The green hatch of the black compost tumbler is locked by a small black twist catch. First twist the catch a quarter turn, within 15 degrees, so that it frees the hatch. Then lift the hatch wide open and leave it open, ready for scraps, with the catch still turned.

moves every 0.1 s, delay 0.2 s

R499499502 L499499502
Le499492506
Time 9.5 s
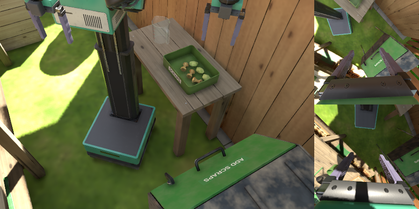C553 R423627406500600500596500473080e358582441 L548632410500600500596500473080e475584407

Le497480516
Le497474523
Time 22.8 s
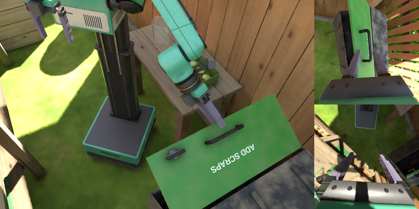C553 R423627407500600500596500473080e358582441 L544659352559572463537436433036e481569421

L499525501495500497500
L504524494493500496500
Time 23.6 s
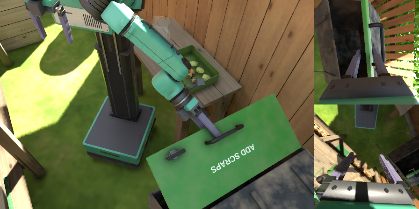C553 R423627407500600500596500473080e358582441 L547675347567553448527417451036e463590405

hold
hold
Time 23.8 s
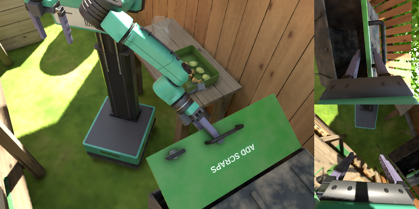C553 R423627406500600500596500473080e358582441 L548677344569549446526415454036e463595402

hold
L499498501500500499464
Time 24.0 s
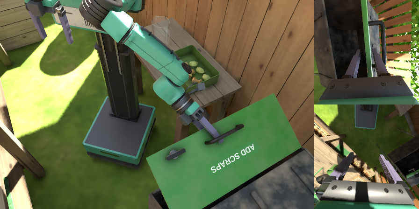C553 R423627406500600500596500473080e358582441 L548677345568549446526415454036e463595402

hold
L500499501500500500500
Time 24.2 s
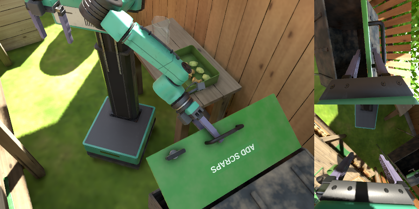C553 R423627407500600500596500473080e358582441 L548677345569549446525415454036e462595402

hold
L499501503
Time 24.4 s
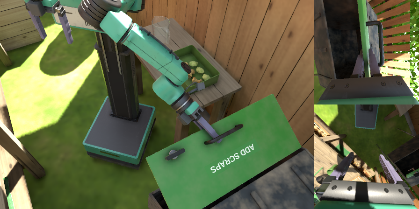C553 R423627406500600500596500473080e358582441 L548676344569548446524414455012e462595402

L498499505
L497497508
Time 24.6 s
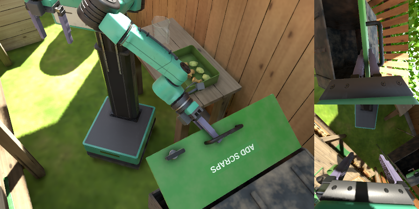C553 R422627407500600500596500473080e358582441 L548676344569546445524413457011e461596402

L494496514509500505500
L490495520515499508500
